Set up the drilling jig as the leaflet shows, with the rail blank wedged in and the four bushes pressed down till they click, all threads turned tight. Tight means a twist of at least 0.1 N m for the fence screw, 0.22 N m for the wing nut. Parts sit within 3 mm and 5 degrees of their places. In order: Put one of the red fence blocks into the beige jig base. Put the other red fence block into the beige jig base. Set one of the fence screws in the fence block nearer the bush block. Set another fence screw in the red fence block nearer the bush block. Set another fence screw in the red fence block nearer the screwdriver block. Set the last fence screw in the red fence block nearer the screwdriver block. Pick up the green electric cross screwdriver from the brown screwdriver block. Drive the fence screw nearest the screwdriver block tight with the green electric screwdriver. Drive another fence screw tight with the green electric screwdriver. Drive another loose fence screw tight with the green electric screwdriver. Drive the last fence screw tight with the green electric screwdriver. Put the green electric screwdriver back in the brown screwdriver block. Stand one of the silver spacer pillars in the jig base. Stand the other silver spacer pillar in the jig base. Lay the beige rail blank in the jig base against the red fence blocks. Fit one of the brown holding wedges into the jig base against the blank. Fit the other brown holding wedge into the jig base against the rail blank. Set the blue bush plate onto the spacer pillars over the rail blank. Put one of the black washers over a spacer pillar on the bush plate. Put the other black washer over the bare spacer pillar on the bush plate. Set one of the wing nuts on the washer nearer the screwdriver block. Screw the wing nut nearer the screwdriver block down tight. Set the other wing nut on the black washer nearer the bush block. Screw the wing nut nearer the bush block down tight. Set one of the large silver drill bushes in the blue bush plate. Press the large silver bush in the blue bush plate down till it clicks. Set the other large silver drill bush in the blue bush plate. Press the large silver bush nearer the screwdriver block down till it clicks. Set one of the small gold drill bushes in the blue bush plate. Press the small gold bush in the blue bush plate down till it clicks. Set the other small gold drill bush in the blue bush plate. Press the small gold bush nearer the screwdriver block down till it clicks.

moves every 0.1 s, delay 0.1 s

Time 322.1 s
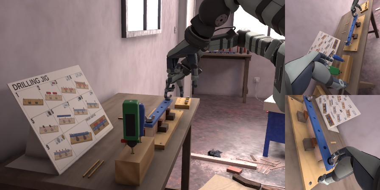C513 R538580595500600500403500478046t513498605i515576606m505537562r491534556e625514622 L529534448499600501569501428048t513502605i512420606m505464562r491466555e588506386

Ri499505499
Ri498505499
R500498501
R502490502i497503499
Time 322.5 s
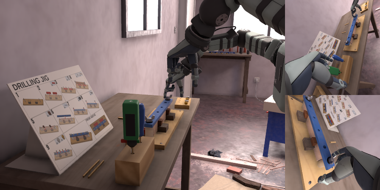C513 R538580595500600500403500478048t513498605i515581606m505537562r491534556e625514622 L529534448499600501569501428048t513502605i512420606m505464562r491466555e588506386

R505483504i497502499
R514487511
R522497517i498499500
R517508514i500498500
